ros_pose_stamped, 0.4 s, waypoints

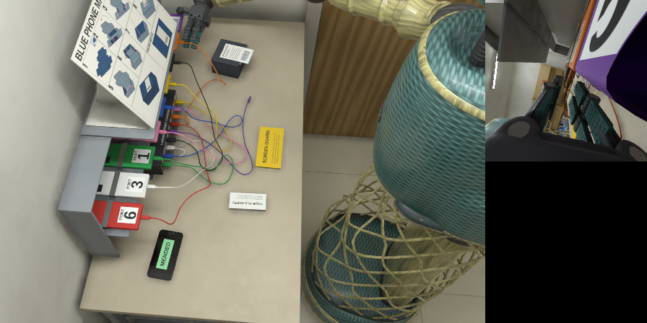R 897 -297 166, -15 99 1, 0 1 -100, 24. Base. Camera 298 850 1396, 17 -50 -85, -95 -33 0
pose: {position: {x: 0.8966, y: -0.2968, z: 0.1663}, orientation: {x: -0.703, y: -0.054, z: 0.052, w: 0.707}}
gripper: {position: 0.0240}
base: {forward: 0.0000, left: 0.0000, turn_left: 0.000}

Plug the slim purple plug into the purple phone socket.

pose: {position: {x: 0.8861, y: -0.3262, z: 0.1674}, orientation: {x: -0.703, y: -0.054, z: 0.052, w: 0.707}}
